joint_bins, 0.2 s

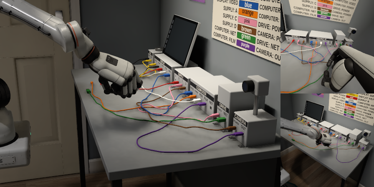R joints 39 -9 121 31 51 -49, 525 -178 892, 16 37 -91, 93 -38 1, 8, tips 24 46 155, 25 87 157, 9 62 105, -14 57 94, -31 55 85. Torso joints 290. Base. Camera 268 -1483 1327, 23 92 -31, 97 -24 -1

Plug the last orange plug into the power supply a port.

134 124 132 125 159 86 15 128 128 128 128 128 128 128 128 128 128 128 128 128 128 128 128 128 128 128
